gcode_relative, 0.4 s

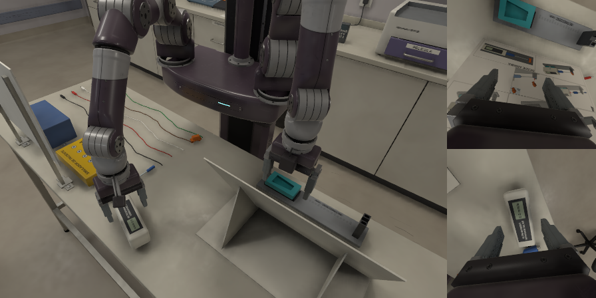R 503 5 97, 0 0 -100, 92 -40 0, 78. L 274 335 195, 0 0 -100, 0 100 0, 94. Base. Camera 730 437 683, -64 -40 -66, -55 83 3

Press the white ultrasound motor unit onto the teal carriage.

T1 G91 G1 X-0.1 Y0.1 Z-28.8 A0.3 B-0.3 C0.4 S78.4
T2 G91 G1 X-0.3 Y-0.2 Z0.1
